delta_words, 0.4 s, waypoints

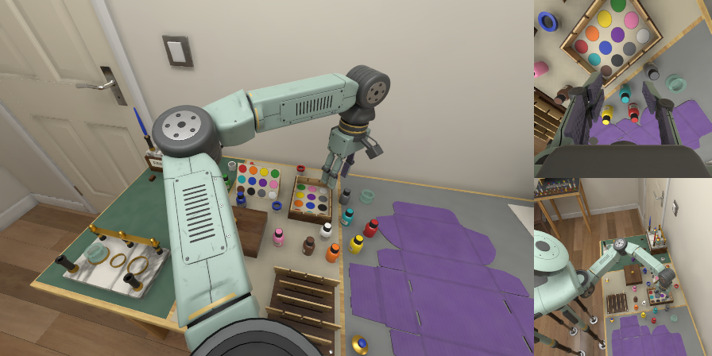R 198 403 445, -1 100 0, 83 1 56, 55. Base. Camera 548, 0 68 73, 100 0 0

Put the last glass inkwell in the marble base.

R right 115 down 39 away 32 cw 16 tipright 1 B500500500
